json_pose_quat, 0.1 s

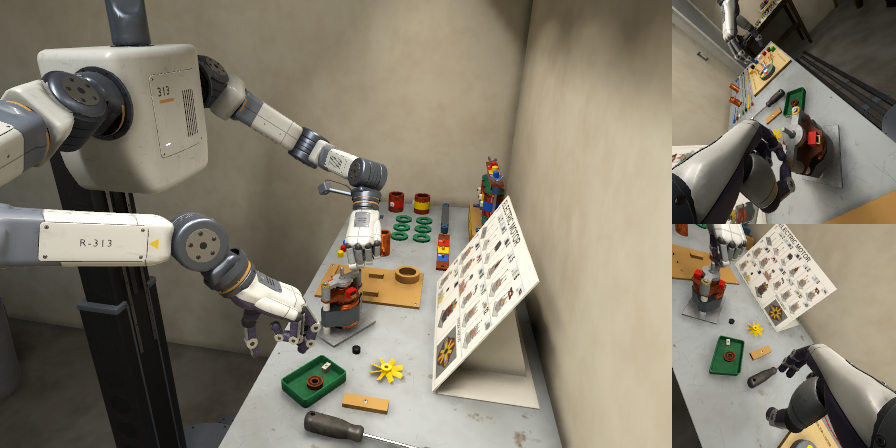R 440 -305 195, -2 -2 -100, 87 50 -3, 54, tips 15 12 124, 24 82 126, 6 81 126, -10 40 66, -21 39 59. L 494 62 134, 7 1 -100, -2 100 1, 0, tips 18 -35 106, 19 -56 108, 6 -45 63, -10 -42 56, -22 -42 51. Base. Camera 668 -846 644, -22 89 -39, 97 24 -1
{"right": {"position": [0.440, -0.305, 0.195], "rotation": [0.003, -0.501, -0.865, 0.015], "gripper": 0.054, "thumb": [0.015, 0.012, 0.124], "index": [0.024, 0.082, 0.126], "middle": [0.006, 0.081, 0.126], "ring": [-0.010, 0.040, 0.066], "little": [-0.021, 0.039, 0.059]}, "left": {"position": [0.494, 0.062, 0.134], "rotation": [0.034, -0.011, 0.999, 0.005], "gripper": 0.000, "thumb": [0.018, -0.035, 0.106], "index": [0.019, -0.056, 0.108], "middle": [0.006, -0.045, 0.063], "ring": [-0.010, -0.042, 0.056], "little": [-0.022, -0.042, 0.051]}, "base": [0.000, 0.000, 0.000]}

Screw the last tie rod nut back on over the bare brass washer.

{"right": {"position": [0.441, -0.305, 0.195], "rotation": [0.003, -0.501, -0.865, 0.016], "thumb": [0.015, 0.013, 0.124], "middle": [0.006, 0.082, 0.126]}, "left": {"position": [0.494, 0.064, 0.132], "rotation": [0.034, -0.240, 0.970, 0.009], "gripper": 0.003, "thumb": [0.018, -0.032, 0.106], "index": [0.019, -0.059, 0.108], "ring": [-0.010, -0.041, 0.056]}}
